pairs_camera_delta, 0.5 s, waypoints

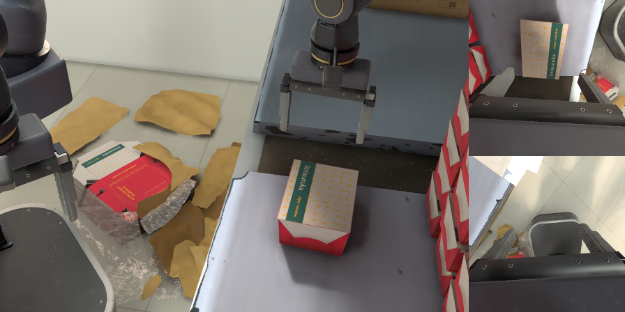R -233 79 580, -2 78 63, -82 34 -45, 110. L 140 -44 872, -2 78 63, -97 -18 19, 110. Camera 709, 2 -78 -63

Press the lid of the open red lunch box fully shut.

done
